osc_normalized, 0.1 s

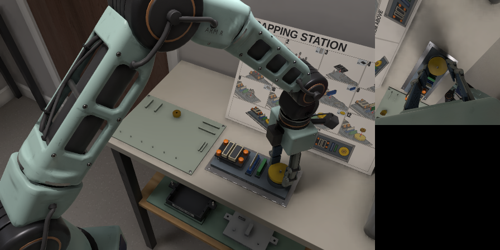R 279 -465 53, 0 0 -100, -97 -26 0, 53. Base. Camera -205 -255 775, 67 1 -74, -5 -100 -6

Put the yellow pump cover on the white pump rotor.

[0.006, 0.001, -0.007, 0.000, 0.000, 0.000, 0.34, 0.000, 0.000, 0.000]
